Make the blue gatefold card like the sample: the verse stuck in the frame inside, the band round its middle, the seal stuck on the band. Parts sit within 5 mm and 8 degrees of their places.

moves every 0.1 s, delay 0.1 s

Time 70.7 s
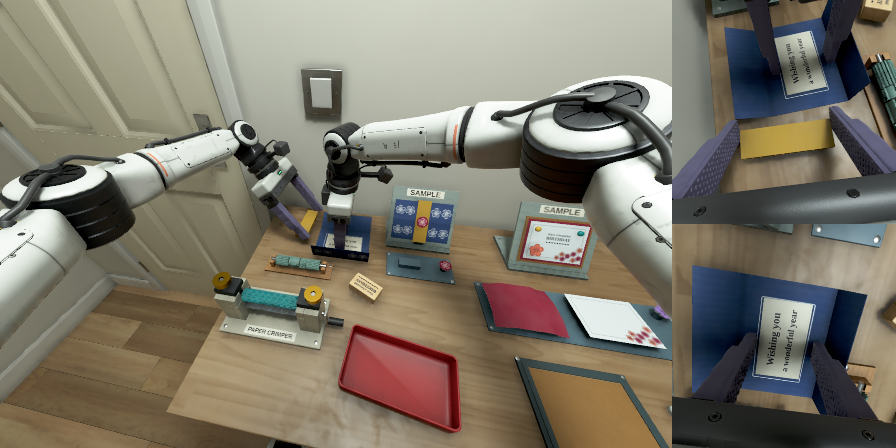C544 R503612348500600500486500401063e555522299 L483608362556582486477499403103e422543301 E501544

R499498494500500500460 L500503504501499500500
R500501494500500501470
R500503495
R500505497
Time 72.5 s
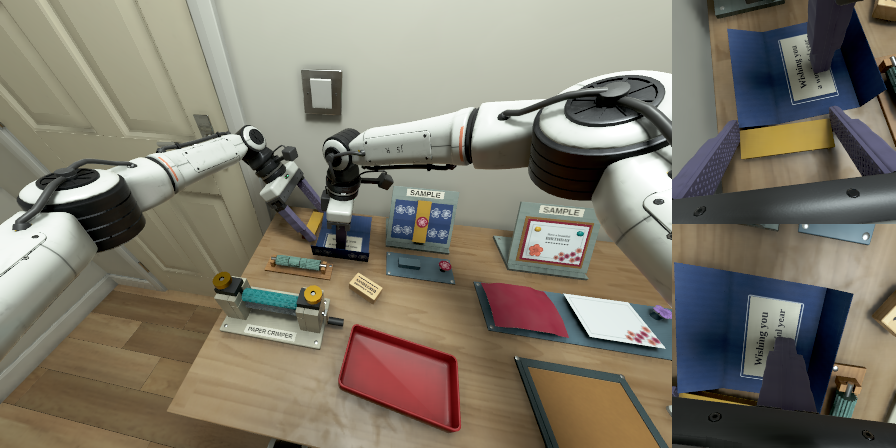C544 R502613345500600500486500401000e557522300 L487610363556582488478501403104e424544301 E501544

L496488489499505500500
L495487486496505501500
L495488484493505501500e504492502
R500505500500500500500 L496489484491504501500e509493503
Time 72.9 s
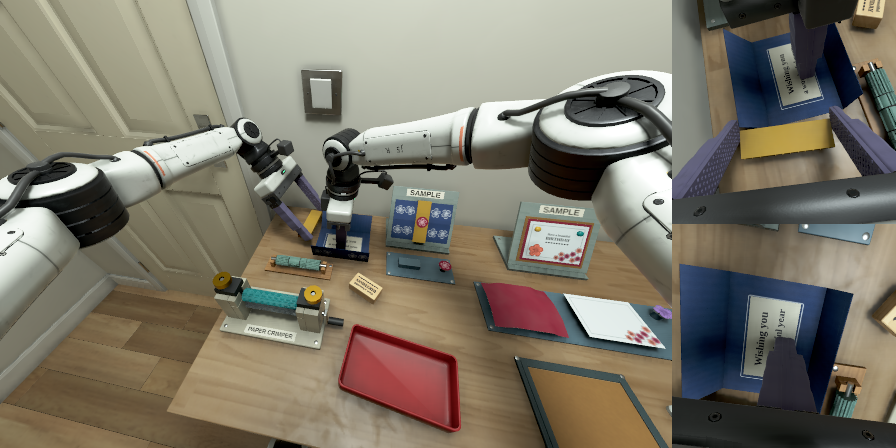C544 R502613345500600500486500401000e557522300 L485605359555582483472499404104e421542301 E501544

L496490484490504501500
L497494484489502502500
L498499484489501502500
L497502485489501502500
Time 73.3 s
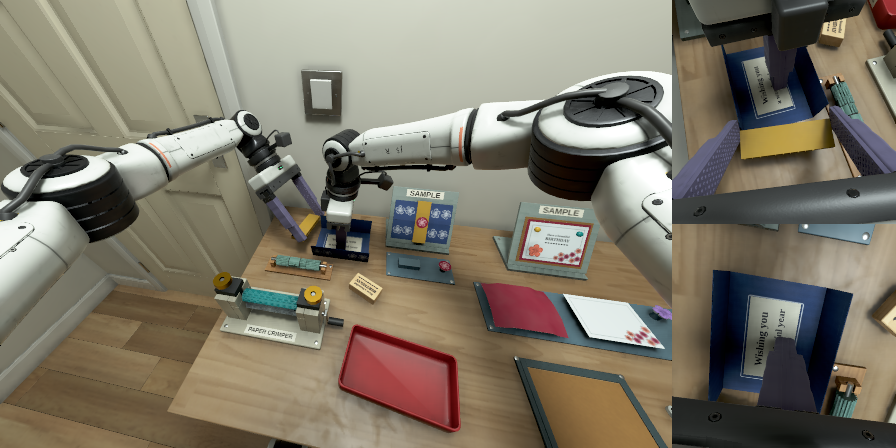C544 R502614345500600500486500401000e557522300 L484601351552579468468484407104e426540302 E501544

L497504486489500502500
L498507488491500502500
L499510490494500501500
L499511493497500500500
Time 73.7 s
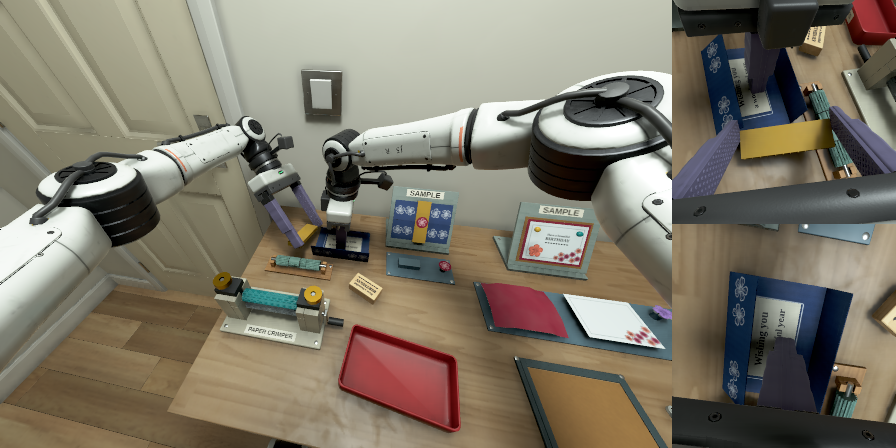C544 R502614345500600500486500401000e557522300 L483602345550575456468469410104e431543302 E501544

L499510496
L497507499
R500504500 L495503501
R500498500 L490498503
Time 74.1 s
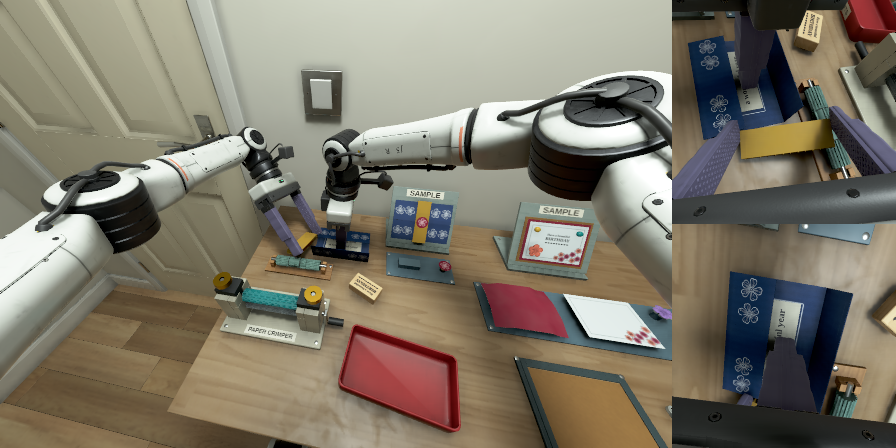C544 R502614345500600500486500401000e557522300 L482606343550573454468467411103e429546302 E501544

R502491500500500500517 L488496506501500500500
R509484501 L494499509506497500500
R518480502500501500536 L502503511512494500500
R523479502 L505505512515493499500e457488489
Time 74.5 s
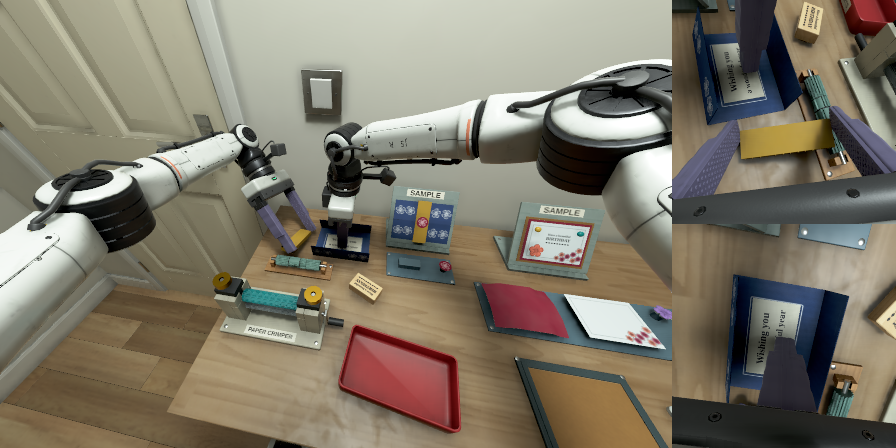C544 R504610345500600500486500401001e559519299 L478606345551575458470470410103e426545301 E501544

R524479502500501500527 L506505512515493498500e463491488
R522481503 L506505512515492498500e468497489
R518485502499500500540 L506505512514493498500e474498489
R510491501499500500540 L504502508509496499500
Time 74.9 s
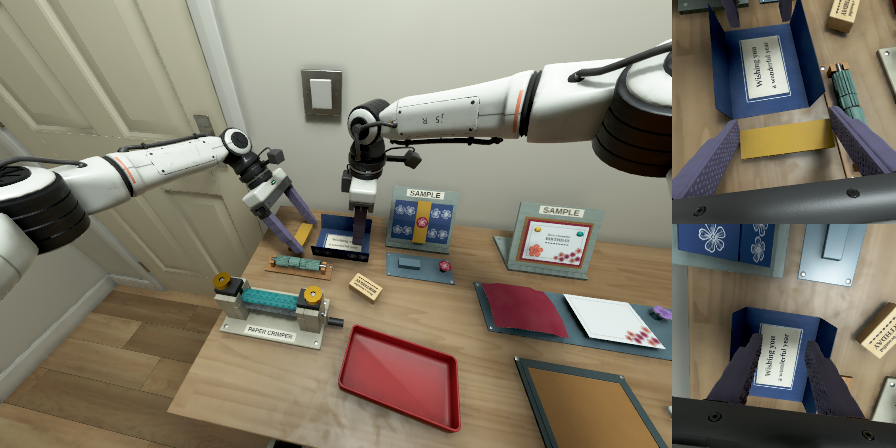C544 R514601346499600501484500401050e568513297 L481608350555582482480492402103e409541296 E501544

R503497501500500499540
R500500500500500499536
hold
hold
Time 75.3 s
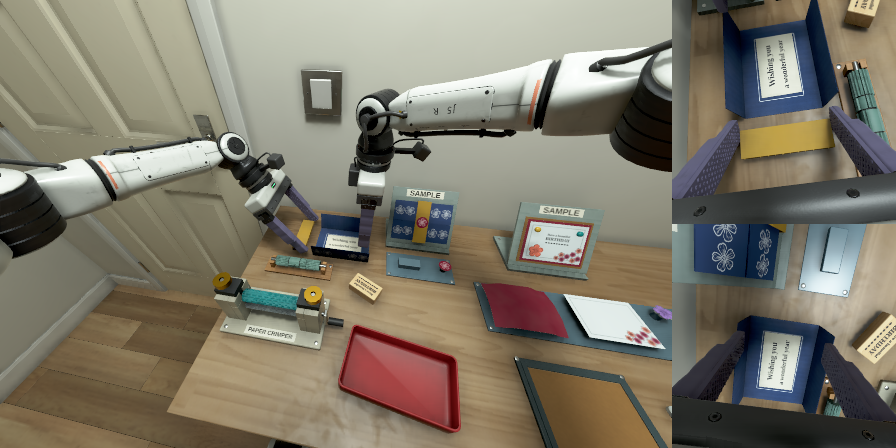C544 R517598347500600500484500401090e569512296 L482609352556582491484500401103e406541295 E501544

hold
hold
hold
hold
R500509500
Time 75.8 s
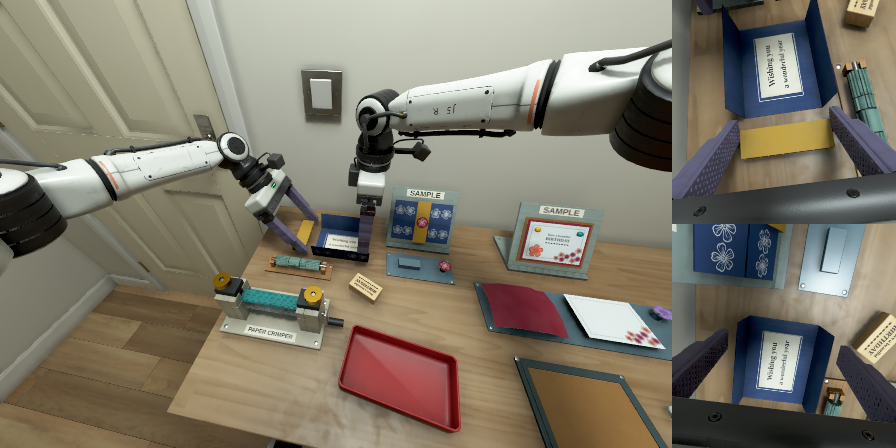C544 R517598346500600500484500401126e569512296 L482609352556582491484500401103e406541295 E501544

R500517500
R500520500
R500517500
R500509500
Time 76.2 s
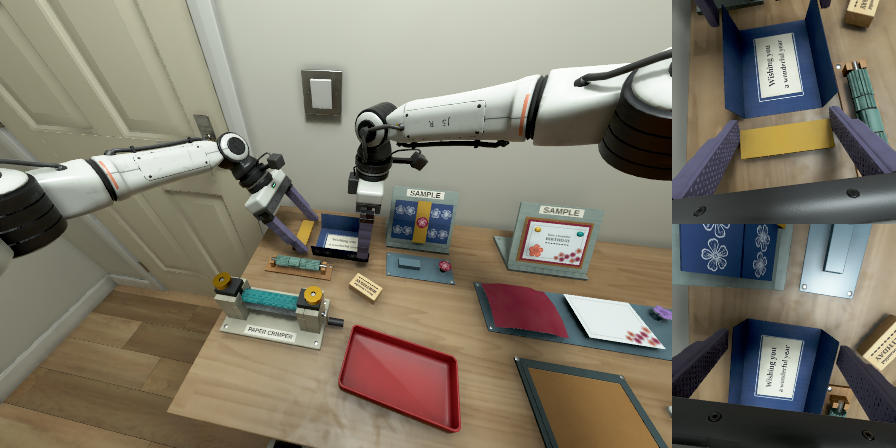C544 R517604346500600500484500401126e569515297 L482609352556582491484500401103e406541295 E501544

R500503500
hold
R500500500500500500460
R500500500500500500460
R500500500500500500460
hold
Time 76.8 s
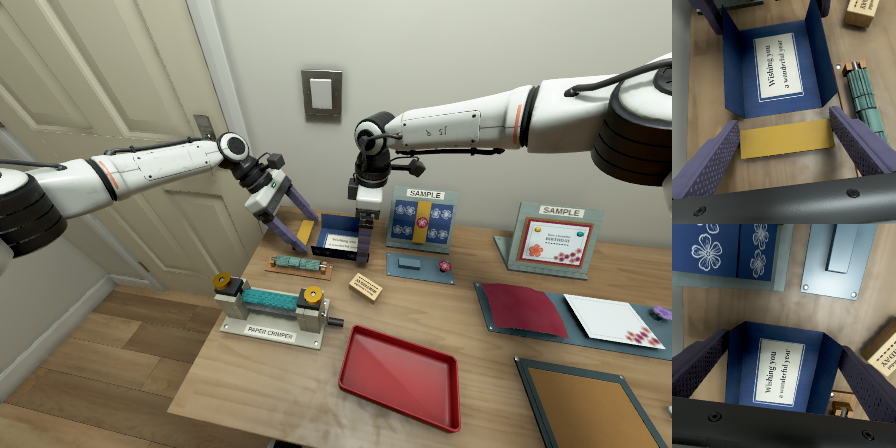C544 R517607347500600500484500401126e569516298 L482609352556582491484500401103e406541295 E501544

hold
R500500500500500500460
R500500500500500500490
R500500500500500500490
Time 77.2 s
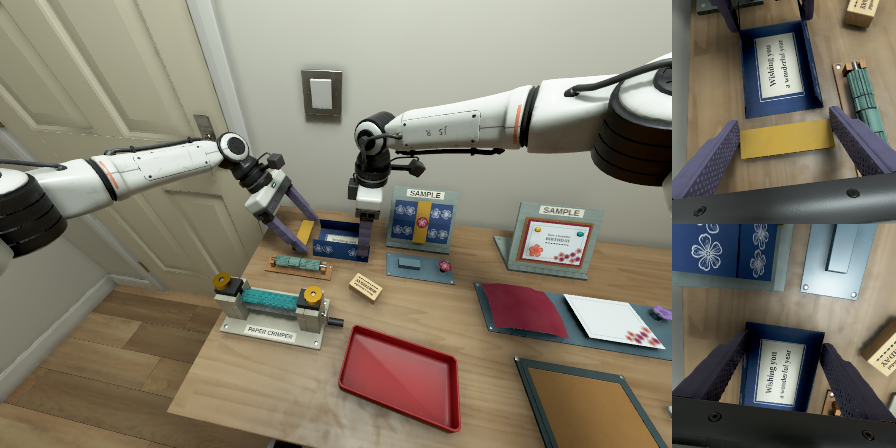C544 R517607346500600500484500401086e569516298 L482609352556582491484500401103e406541295 E501544

R500500500500500500490
R500500500500500500472
hold
hold
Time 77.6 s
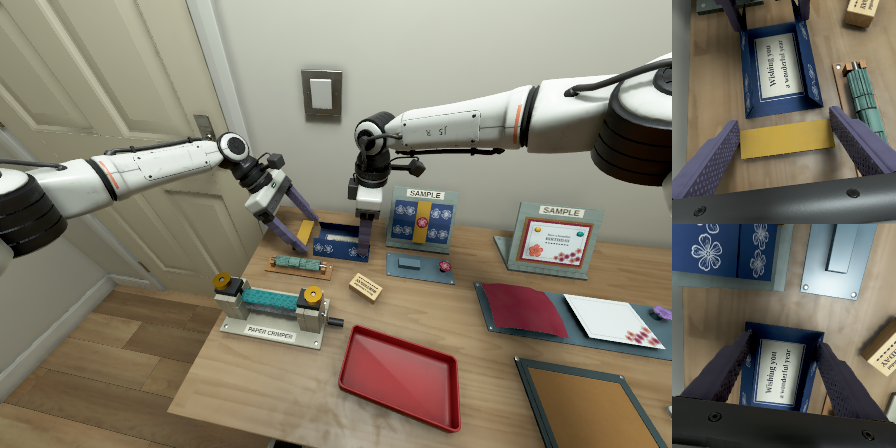C544 R517607347500600500484500401077e569516298 L482609352556582491484500401103e406541295 E501544

hold
hold
hold
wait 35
R500501500
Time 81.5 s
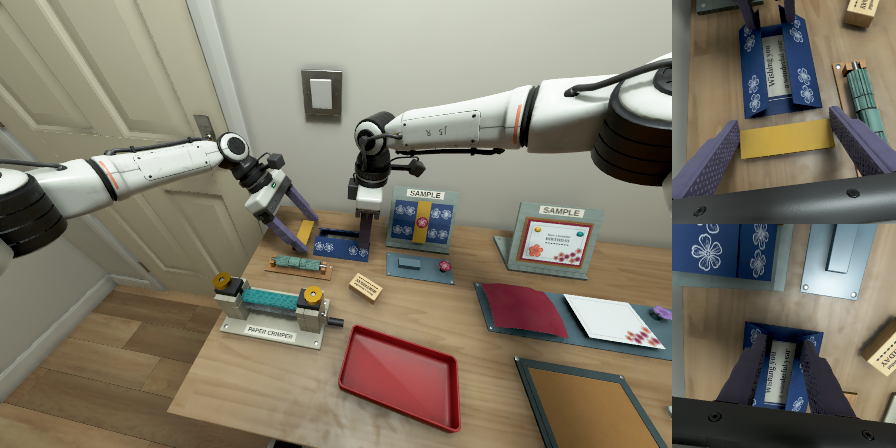C544 R517607347500600500484500401040e569516298 L482609352556582491484500401103e406541295 E501544

R500506500
R500512500
R500515500
R501514501
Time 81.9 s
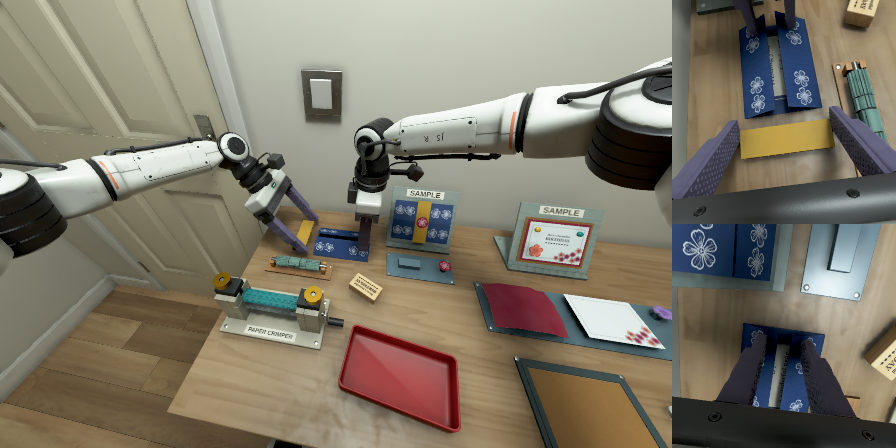C544 R517610346500600500484500401040e569518298 L482609352556582491484500401103e406541295 E501544

R501509501
hold
R500501500
hold
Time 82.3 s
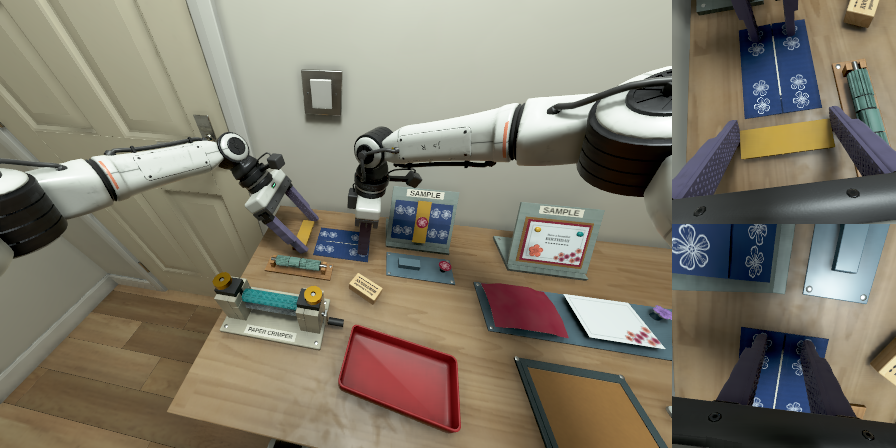C544 R517613347500600500484500401040e568520299 L482609352556582491484500401103e406541295 E501544

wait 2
L502502499501500507500
L504503499502500514500
L505503500503500516500
L504504500503500516500
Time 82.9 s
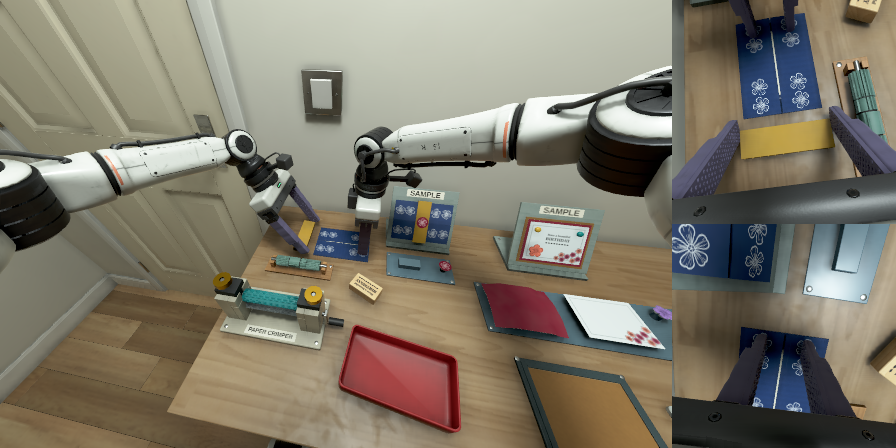C544 R517613347500600500484500401040e568520299 L483609352548588492484500401103e409538296 E501544

L504504499503500516500
L505503499503500516500
L504503500503500516500
L504503500502499513500e527488505
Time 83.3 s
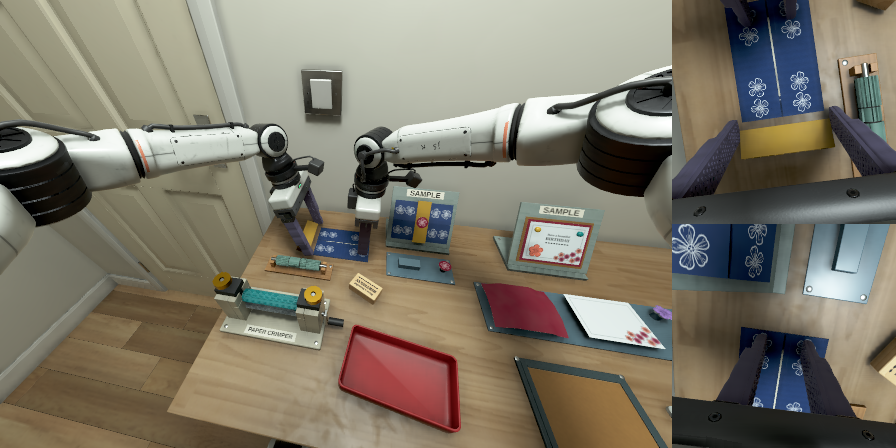C544 R517613347500600500484500401040e568520299 L485611352525597496484500401103e419531300 E501544

L506503499501500508500
R500500500 L507503498
R500499500 L505502499
R500498500 L502501500500500499500
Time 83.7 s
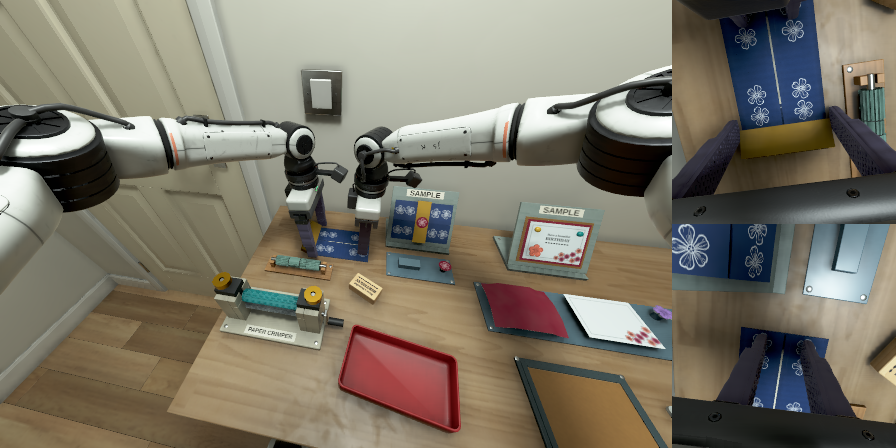C544 R517613347500600500484500401040e568520299 L487612351511599498484500401104e428528301 E501544

R500497500
R500497500500500500540
R500498500500500500540
R500499500500500500540
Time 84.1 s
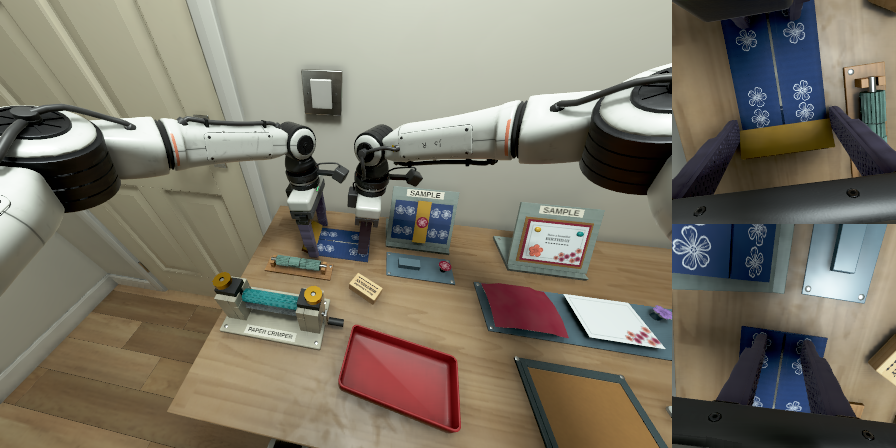C544 R517612347500600500484500401040e568519298 L488612352512599498484500401103e428528301 E501544

R500499501500500500540
R500500501500500500540
R500500500500500500529
hold
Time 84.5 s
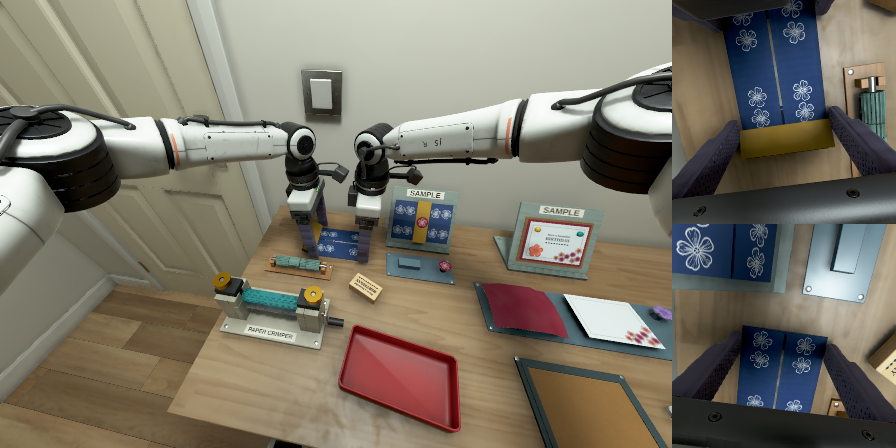C544 R517612347500600500484500401106e568519298 L488612351512599498484500401103e428528301 E501544

R500500500
R500501500
R499503501
R499506501
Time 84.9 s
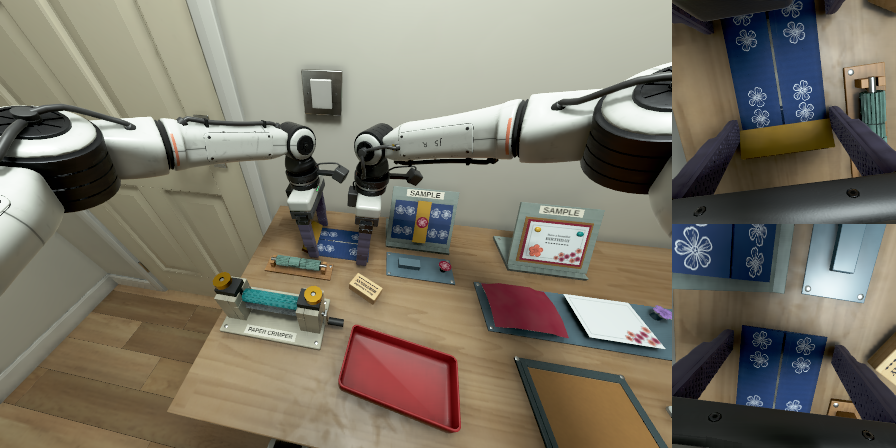C544 R517612347500600500484500401114e568519298 L488612351512599498484500401103e428528301 E501544

R499506501
R500505500
hold
hold
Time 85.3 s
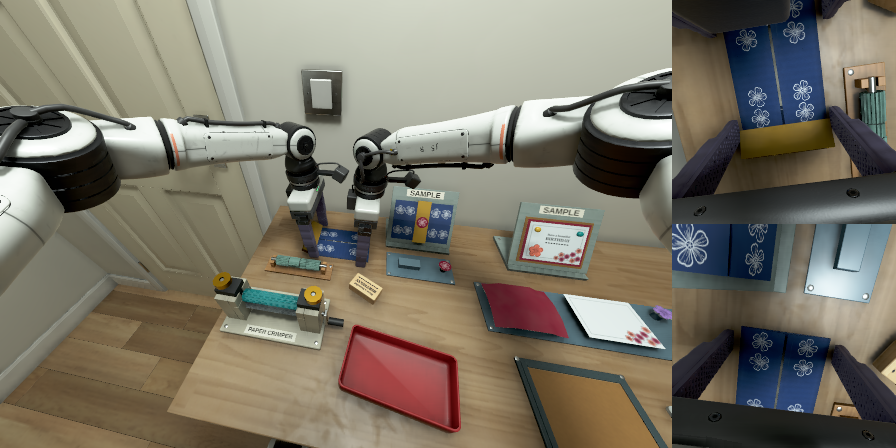C544 R516614347500600500484500401114e568520299 L488612351512599498484500401103e428528301 E501544

hold
R500501500500500500479
hold
hold
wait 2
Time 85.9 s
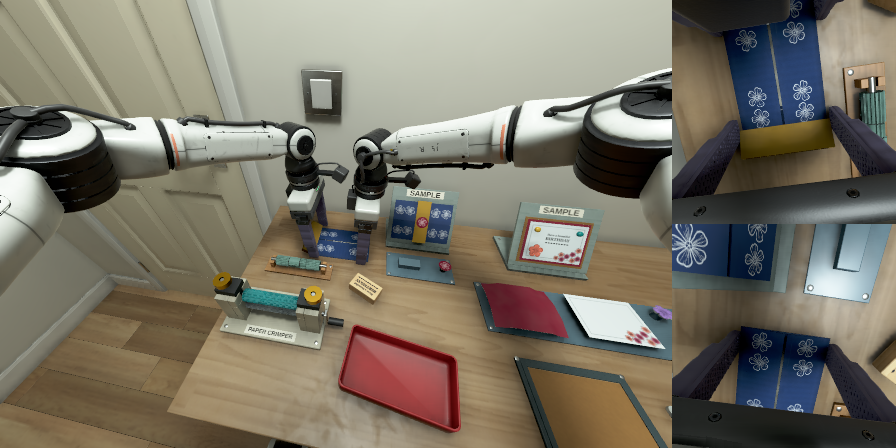C544 R516614347500600500484500401099e568520299 L488612351512599498484500401103e428528301 E501544

hold
R500501500500500500493
R500500500500500500504
R500499500
R500498500
R500497500
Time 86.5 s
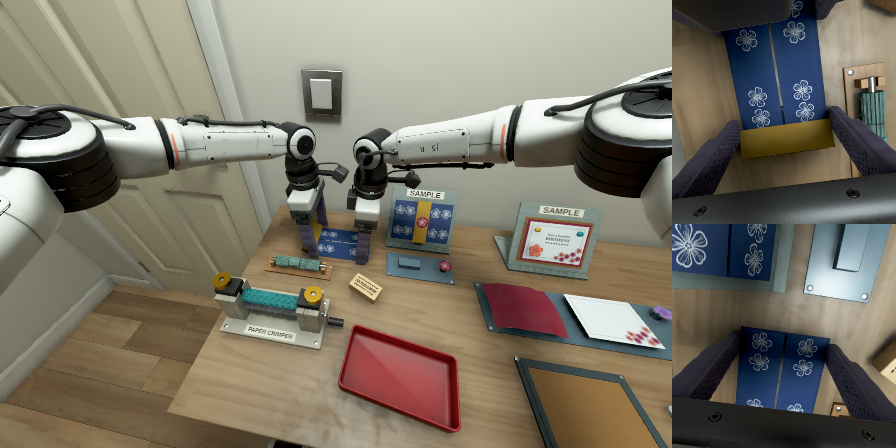C544 R517614347500600500484500401099e568520299 L488612351512599498484500401103e428528301 E501544

hold
hold
hold
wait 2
L501501499500500499500
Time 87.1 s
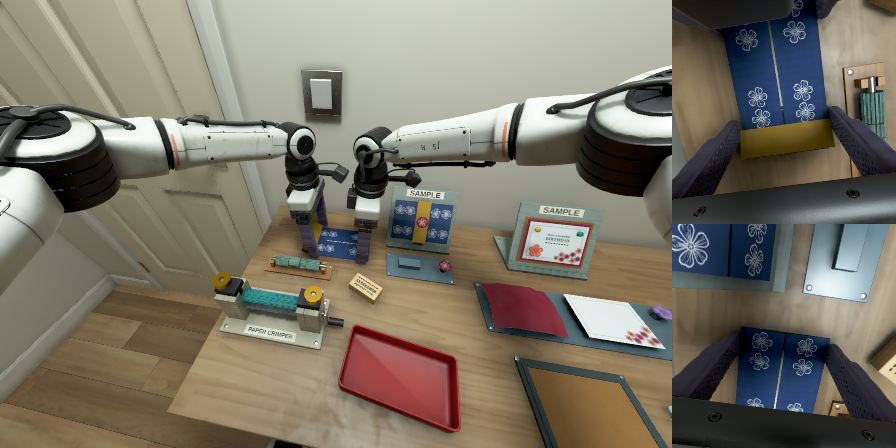C544 R516613347500600500484500401099e568520299 L488612351512599498484500401103e428528301 E501544

L501501499500500497500
L501501499498500492500
L502500499497499486500
L501500499497499483500
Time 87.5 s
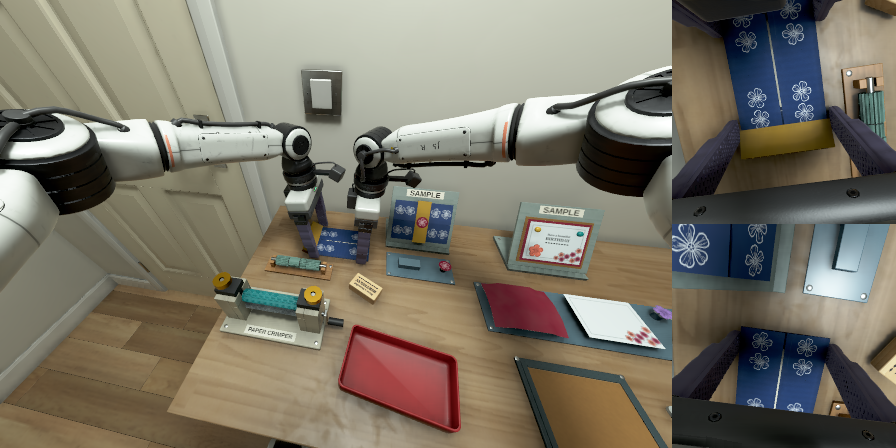C544 R516613347500600500484500401099e568520299 L488612351518598497484500401104e424529301 E501544

L501500500497500483500
L501500500497500484500
L502500500497500484500
L502500500498500486500
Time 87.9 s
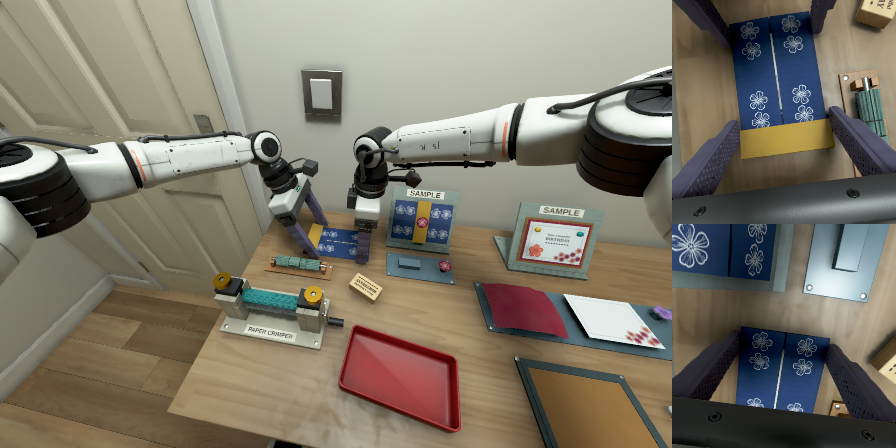C544 R517613347500600500484500401099e568520299 L488612351542591493485500401104e413537298 E501544

L502500500498500489500
L501501500499500494500
hold
L500501500500500500500
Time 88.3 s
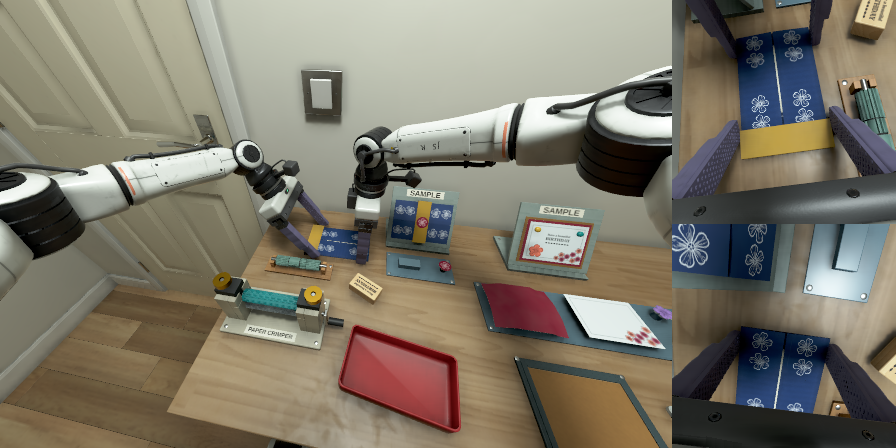C544 R517613347500600500484500401099e568520299 L489612351557582491484500401104e409543296 E501544

hold
L502501500
L510501498e506496503
L519501497
L523501496
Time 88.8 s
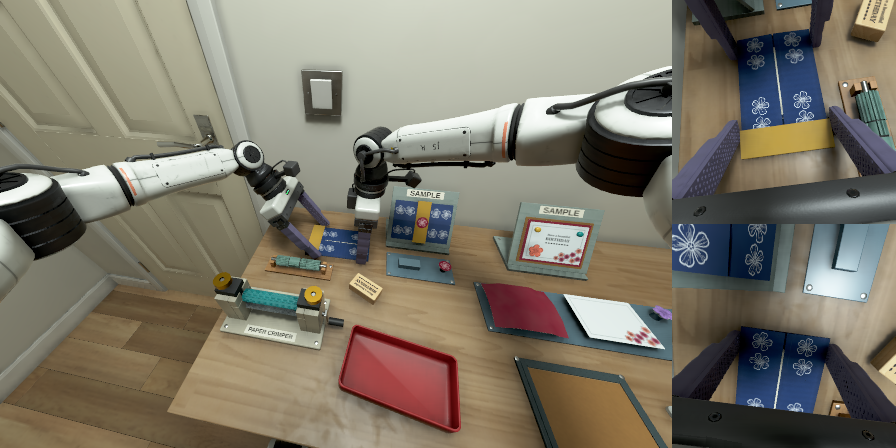C544 R517613347500600500484500401099e568520299 L491612351557582491484500401104e410543297 E501544

L522500497
L522500497
L522500497
L522500496
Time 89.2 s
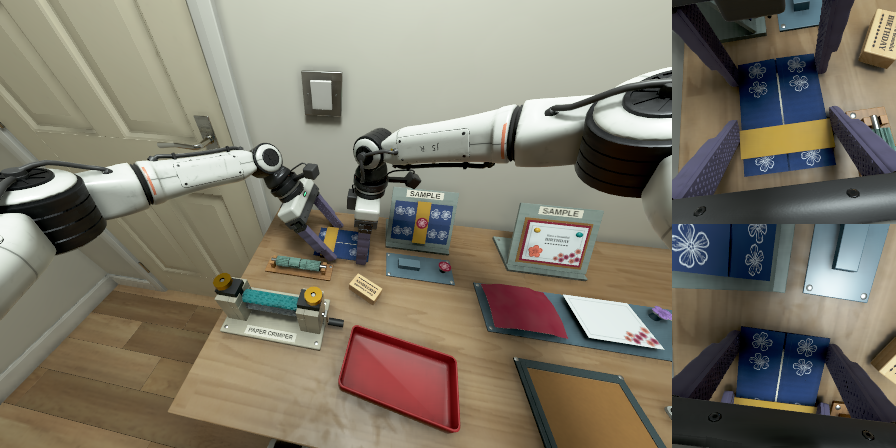C544 R517614347500600500484500401099e568520299 L501612349556582491484500401104e415543299 E501544

L520500497
R500501500 L512500498
R500502500500500500515 L504500499500500500515
hold
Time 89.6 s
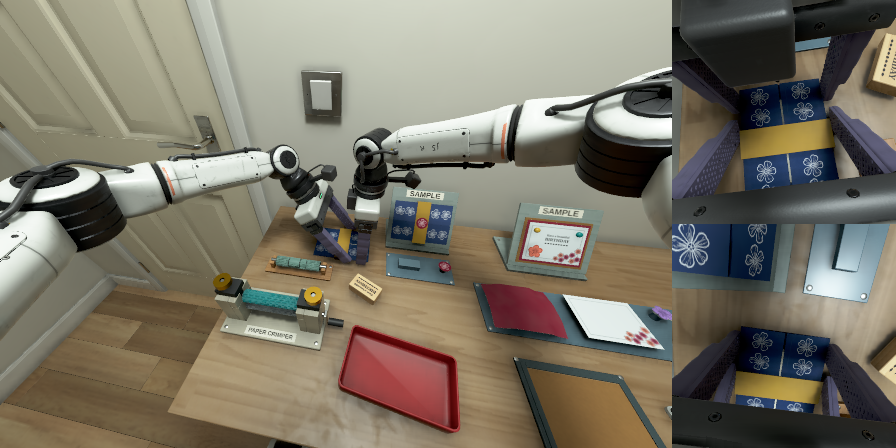C544 R516614347500600500484500401099e568520299 L509612348556582491484500401103e420543300 E501544

hold
hold
hold
hold
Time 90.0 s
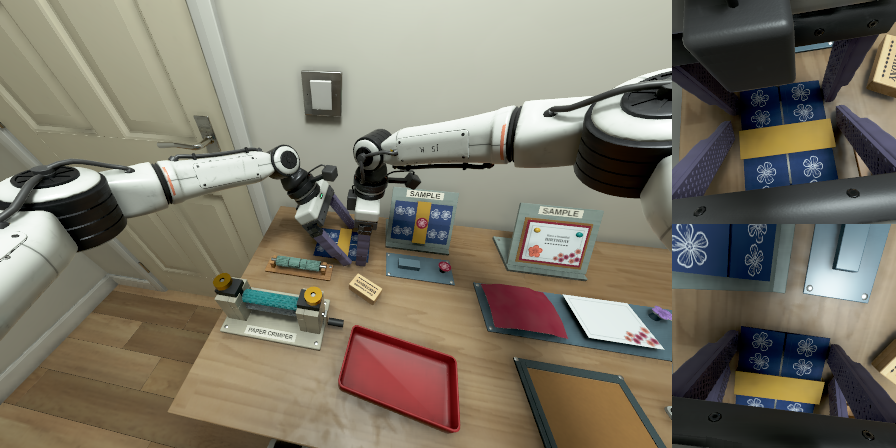C544 R517614347500600500484500401114e568520299 L509612348556582491484500401118e420543300 E501544

hold
hold
R501485499 L499485500
R503471496500500500465 L496470501e495482500
R510471483 L484468503e488482497
